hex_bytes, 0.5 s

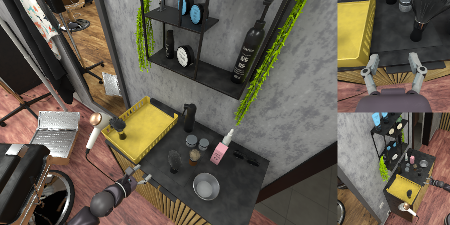R -99 689 248, 58 42 70, 77 0 -64, 53. Camera 775, 1 77 64, 100 -1 0

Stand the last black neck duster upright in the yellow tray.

808B0497371271C8933E5
